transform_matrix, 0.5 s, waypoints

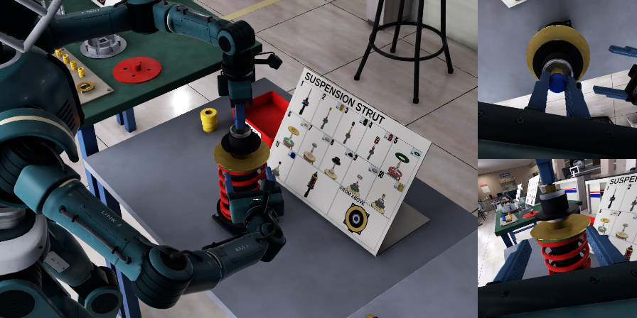R 487 -101 971, 13 99 1, 99 -13 0, 80. L 502 0 1052, -1 2 -100, -18 -98 -1, 23. Base. Camera 147 -1304 2022, 20 75 -63, 96 -29 -4
right matrix: -0.004 0.991 0.132 0.487 -0.004 -0.132 0.991 -0.101 1.000 0.004 0.005 0.971; gripper: 0.080
left matrix: 0.983 -0.182 -0.006 0.502 -0.182 -0.983 0.016 0.000 -0.008 -0.014 -1.000 1.052; gripper: 0.023
base: 0.000 0.000 0.000

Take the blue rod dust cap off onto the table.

right matrix: -0.004 0.991 0.132 0.486 -0.005 -0.132 0.991 -0.102 1.000 0.004 0.005 0.971
left matrix: 0.983 -0.183 -0.007 0.494 -0.183 -0.983 0.012 0.013 -0.009 -0.011 -1.000 1.081; gripper: 0.013
